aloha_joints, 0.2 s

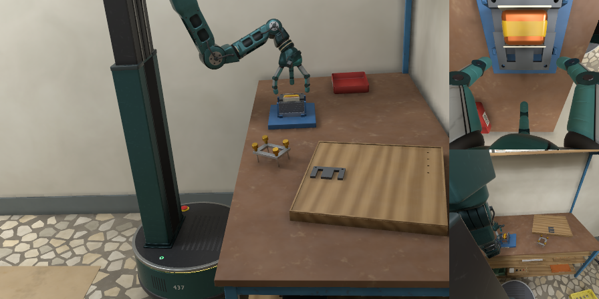R joints -28 13 99 -32 -86 -130, 468 138 103, 0 0 -100, -89 46 0, 122, tips 0 -70 153, 60 35 153, -59 34 153. Torso joints 721. Base. Camera 622 -1857 774, -20 88 -42, 98 18 -10
[-0.485, 0.224, 1.723, -0.560, -1.508, -2.271, 0.83, 0.000, -0.070, 0.153, 0.060, 0.035, 0.153, -0.059, 0.034, 0.153, 0.721, 0.000, 0.000, 0.000]

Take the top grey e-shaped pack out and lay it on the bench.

[-0.484, 0.215, 1.686, -0.562, -1.471, -2.248, 0.83, 0.000, -0.070, 0.153, 0.061, 0.035, 0.153, -0.060, 0.034, 0.152, 0.721, 0.000, 0.000, 0.000]
